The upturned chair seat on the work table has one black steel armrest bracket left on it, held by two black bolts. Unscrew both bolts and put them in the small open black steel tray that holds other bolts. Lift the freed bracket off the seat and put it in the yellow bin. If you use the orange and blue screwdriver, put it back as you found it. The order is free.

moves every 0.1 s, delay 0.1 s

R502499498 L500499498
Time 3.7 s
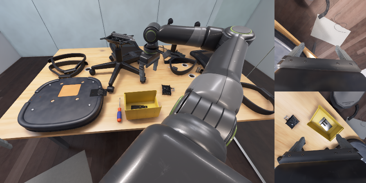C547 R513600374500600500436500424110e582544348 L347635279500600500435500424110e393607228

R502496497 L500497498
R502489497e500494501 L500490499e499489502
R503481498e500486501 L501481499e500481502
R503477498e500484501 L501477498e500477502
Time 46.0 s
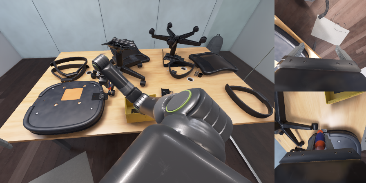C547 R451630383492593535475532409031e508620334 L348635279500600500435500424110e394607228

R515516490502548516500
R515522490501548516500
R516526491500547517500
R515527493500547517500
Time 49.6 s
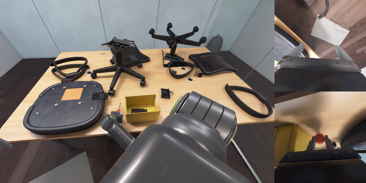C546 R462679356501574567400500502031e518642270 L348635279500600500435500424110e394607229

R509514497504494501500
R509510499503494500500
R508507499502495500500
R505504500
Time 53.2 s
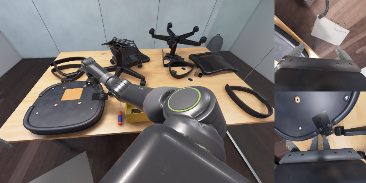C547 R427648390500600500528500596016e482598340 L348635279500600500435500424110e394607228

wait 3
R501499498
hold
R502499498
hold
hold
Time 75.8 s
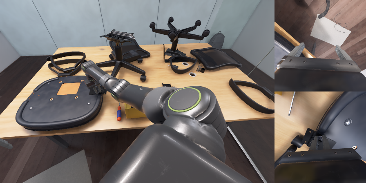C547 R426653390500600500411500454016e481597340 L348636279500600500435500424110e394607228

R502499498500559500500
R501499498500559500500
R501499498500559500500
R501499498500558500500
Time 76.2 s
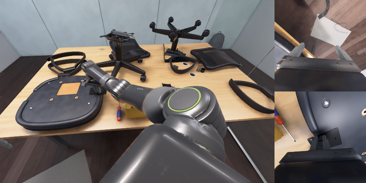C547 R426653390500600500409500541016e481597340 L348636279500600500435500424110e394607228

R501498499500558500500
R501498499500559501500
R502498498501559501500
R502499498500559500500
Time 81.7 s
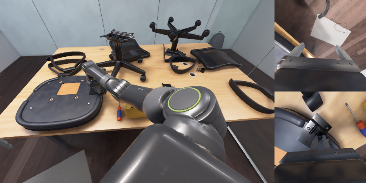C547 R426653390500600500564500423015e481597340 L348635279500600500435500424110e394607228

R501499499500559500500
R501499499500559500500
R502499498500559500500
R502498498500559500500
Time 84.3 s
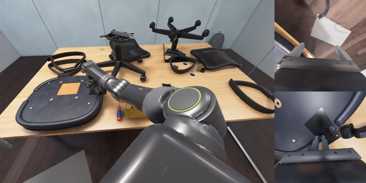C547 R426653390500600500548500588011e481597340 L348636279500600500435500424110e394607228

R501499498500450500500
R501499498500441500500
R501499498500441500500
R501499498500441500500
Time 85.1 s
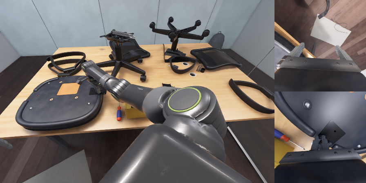C547 R426653390500600500411500545011e481597340 L348635279500600500435500424110e394607228

R502499497500442500500
R502499497500441500500
R502499497500441500500
R502499497500441500500
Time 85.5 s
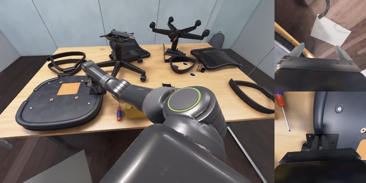C547 R426653390500600500409500459011e481598339 L348635279500600500435500424110e394607228

R502499497500441499500
R502499497500441499500
R502499498500442500500
R502499498500442500500
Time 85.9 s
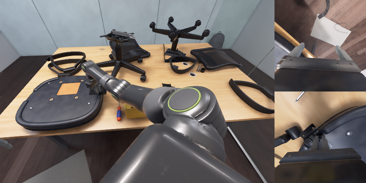C547 R426653390500600500475500403011e481598339 L348635279500600500435500424110e394607228

R502499498500441499500
R502499498500441499500
R502499498500441500500
R502499498500441500500
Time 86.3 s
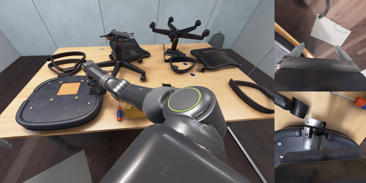C547 R426653390500600500560500420011e481597340 L348636279500600500435500424110e394607228

R502499498500441500500
R502499498500442500500
R502499498500441500510
R502499498500441500505
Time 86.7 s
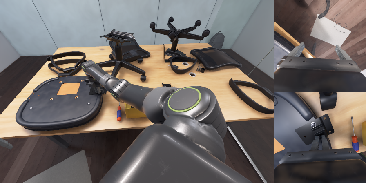C547 R426653390500600500600500497011e481597340 L348635279500600500435500424110e394607228

R502499498500446500500
R502499498500466500500
R501499498500488500500
hold
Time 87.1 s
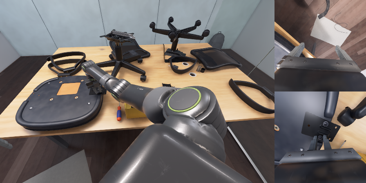C547 R427653390500600500582500557019e481597340 L348635279500600500435500424110e394607228

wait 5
R501498498
hold
hold
hold
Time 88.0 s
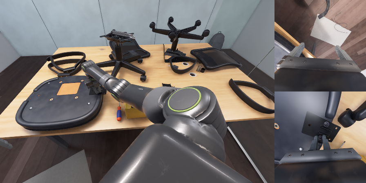C547 R426653390500600500582500557016e481597340 L348635279500600500435500424110e394607228

R501498498500525500500
R501498498500550500500
R502498499500558500500
R502498499500558500500
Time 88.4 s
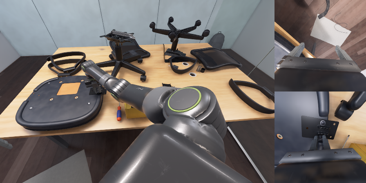C547 R426652389500600499599500513016e481597340 L348635279500600500435500424110e394607228

R502498498501558500500
R501498498501559500500
R501499498500559500500
R501499498500559500500
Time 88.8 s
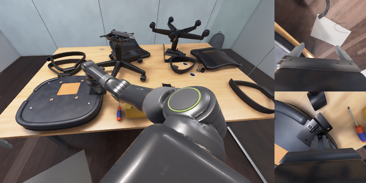C547 R426652390500600500572500431016e481597340 L348635279500600500435500424110e394607228

R502499498500559500500
R502499498500559500500
R502498499500559500500
R501498499500559500500
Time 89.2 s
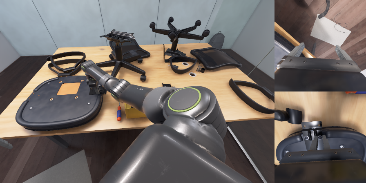C547 R426652389500600500491500400016e481597340 L348635279500600500435500424110e394607228

R501499498500559501500
R501499498500558501500
R502499498500558500500
R502498498500559500500
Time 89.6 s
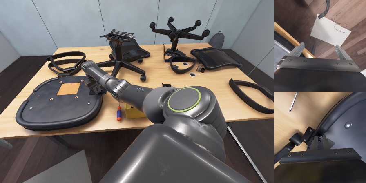C547 R426652390500600500417500445016e481597340 L348635279500600500435500424110e394607228

R501498498500559500500
R501499499500559500500
R501499498500559500500
R502499498500559500500
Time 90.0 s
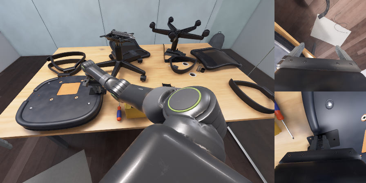C547 R426652390500600500405500531016e481597340 L348636279500600500435500424110e394607228

R502498498500558501500
R502498499500558501500
R501499499500559500500
R501499498500559500500
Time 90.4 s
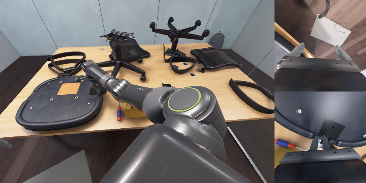C547 R426652390500600500464500593016e481597340 L348635279500600500435500424110e394607228

R501499498500559500500
R502500498500555500484
R501499498500534500500
R501499498
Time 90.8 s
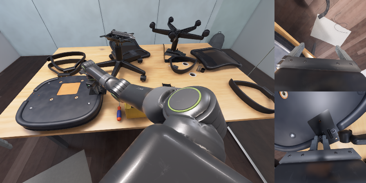C547 R426653390500600500544500590016e481597340 L348636279500600500435500424110e394607228

hold
R501499498500500500500
hold
hold
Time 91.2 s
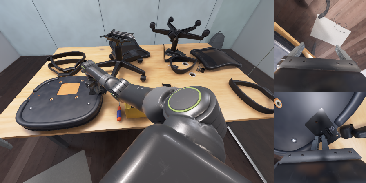C547 R426653390500600500548500588010e481597340 L348635279500600500435500424110e394607228

hold
R501499498500475500500
R501499498500450500500
R501499498500442501500
R501499498500442501500
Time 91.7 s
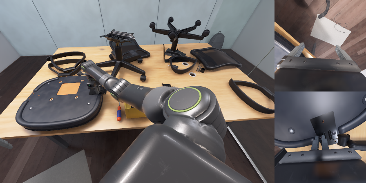C547 R426653390500600500490500600010e481597340 L348635279500600500435500424110e394607228

R501499498500442500500
R501499498500441500500
R501499498500441500500
R501499498500441500500
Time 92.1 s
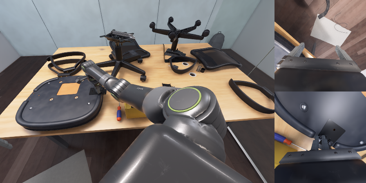C547 R426653390500600500417500555010e481597340 L348635279500600500435500424110e394607228

R501499498500441500500
R501499498500441500500
R501499498500441500500
R501499498500441500500
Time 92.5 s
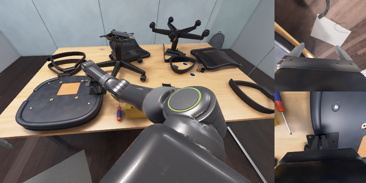C547 R426652390500600500405500469010e481597340 L348635279500600500435500424110e394607228

R501499498500442500500
R501499498500442500500
R501499498500441500500
R501499498500441500500
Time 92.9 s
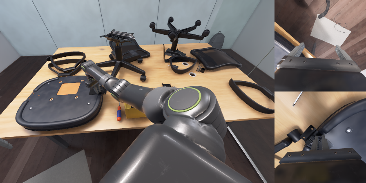C547 R426652390500600500464500407010e481597340 L348635279500600500435500424110e394607228

R501499498500441500500
R501498498500441500500
R501498498500441500500
R501498497500441500500
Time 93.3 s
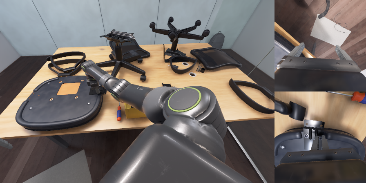C547 R426652390500600500551500414010e481597340 L348635279500600500435500424110e394607228

R501498497500441500500
R501498498500442500500
R501498498500442500500
R501498498500441500510
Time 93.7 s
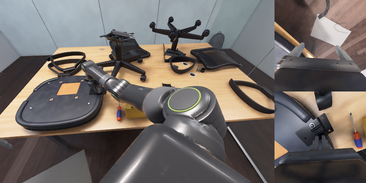C547 R426652390500600500599500485010e481597339 L348635279500600500435500424110e394607228

R501498498500441500505
R501498497500445500500
R501499498500466500500
R502499498500488500500
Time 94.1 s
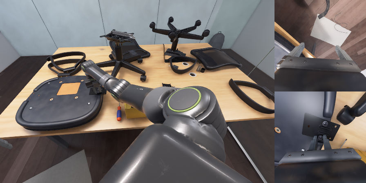C547 R426652390500600500582500557017e481597340 L348636279500600500435500424110e394607228

hold
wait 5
R502499499
hold
R502499499
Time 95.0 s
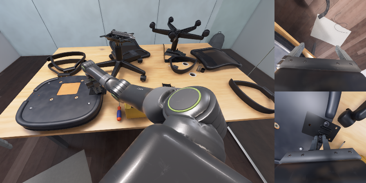C547 R426652390500600500582500557015e481597340 L348635279500600500435500424110e394607228

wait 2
R501498498500525500500
R501498498500550500500
R501498498500558500500
R502498498500559500500
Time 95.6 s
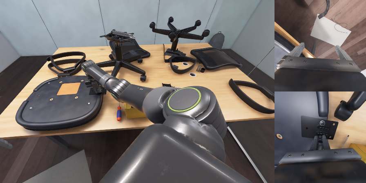C547 R426652390500600500599500513015e481597340 L348636279500600500435500424110e394607228

R502498499500559500500
R502499499500559500500
R501499498500558500500
R501499498500558500500
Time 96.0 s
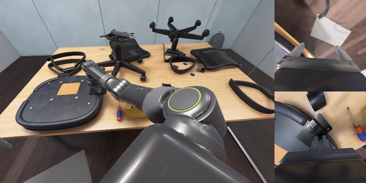C547 R427652390500600500572500431015e481597340 L348635279500600500435500424110e394607228

R501498498500559500500
R501498498501559500500
R501498498500559500500
R502499498500559500500
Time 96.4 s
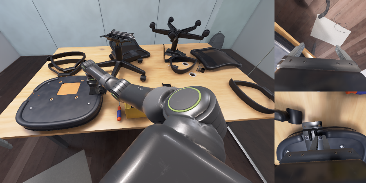C547 R426652390500600500491500400015e481597340 L348635279500600500435500424110e394607228

R502499499500559500500
R502499498500559500500
R501498498500558500500
R501499498500559500500
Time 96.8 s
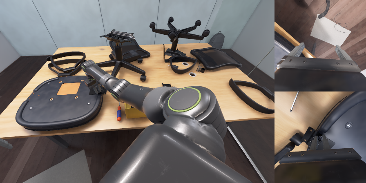C547 R427652390500600500417500445015e481597340 L348635279500600500435500424110e394607228

R501499498500559500500
R501498498500559500500
R501498498501558501500
R502498499501558501500
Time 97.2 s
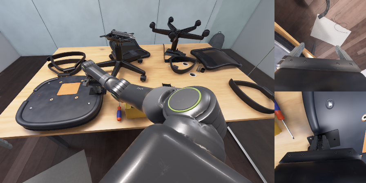C547 R426652390500600500405500531015e481597340 L348636279500600500435500424110e394607228

R502499498500559500500
R502499498500559500500
R501499498500559500500
R501499499500559500500
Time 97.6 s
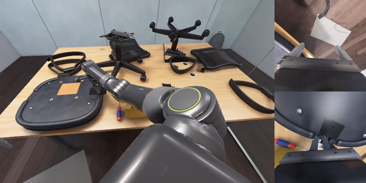C547 R427652390500600500464500593015e481597340 L348635279500600500435500424110e394607228

R501499499500559501500
R502500498500554501485
R502500498500534500500
hold
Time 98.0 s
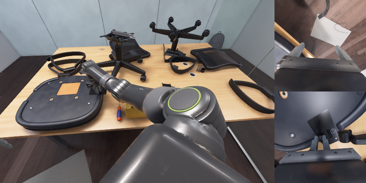C547 R426652390500600500544500590015e481597340 L348635279500600500435500424110e394607228

hold
R501499498500500500500
hold
hold
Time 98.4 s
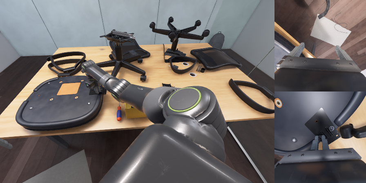C547 R426652390500600500548500588011e481597340 L348636279500600500435500424110e394607228

hold
R502499498500475500500
R502499498500450500500
R502499498500442500500
R502499498500442500500
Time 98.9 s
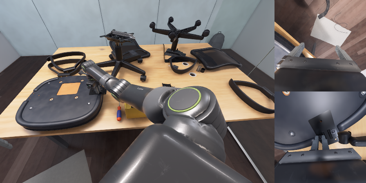C547 R426652390500600500502500600011e481597340 L348636279500600500435500424110e394607228

R502499498500441500500
R502499498500441500500
R502499498500441500500
R502499498500441500500
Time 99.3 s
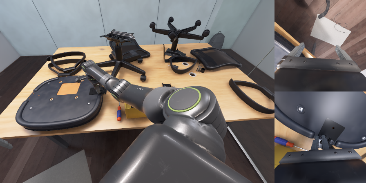C547 R427652390500600500423500564011e481597340 L348636279500600500435500424110e394607228

R502499498500442500500
R502499498500442500500
R502499498500441500500
R502499498500441500500
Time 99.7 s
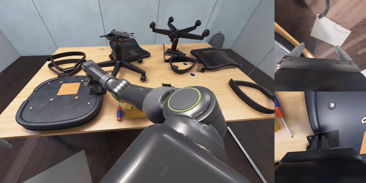C547 R426652390500600500402500480011e481597340 L348636279500600500435500424110e394607228

R502499498500441500500
R502499498500441500500
R502499498500441500500
R502499498500441500500
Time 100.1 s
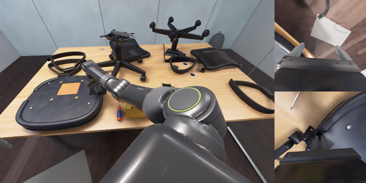C547 R426652390500600500454500411011e481597340 L348636279500600500435500424110e394607228

R502499498500442500500
R502499498500442500500
R502499498501441500500
R502499498501441500500
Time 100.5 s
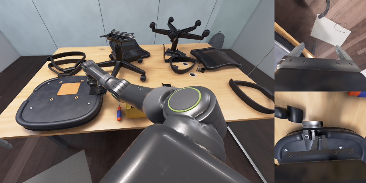C547 R426652390500600500541500409011e481597340 L348636279500600500435500424110e394607228

R502499498500441500500
R502499498500441500500
R502499498500441500500
R502499499500441500510
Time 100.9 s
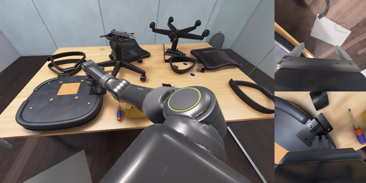C547 R426652390500600500597500475011e481597340 L348636279500600500435500424110e394607228

R502499499500441500505
R502499499501446500500
R502499498501467500500
R501499498500488500500
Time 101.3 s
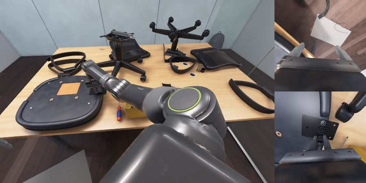C547 R427652390500600500585500553021e481598340 L348636279500600500435500424110e394607228

hold
R501498499500500500497
hold
R502498499500501500492
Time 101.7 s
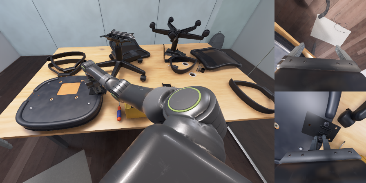C547 R426652390500600500582500558016e481597340 L348635279500600500435500424110e394607228

R502498498500501500492
hold
R502499498500500501505
hold
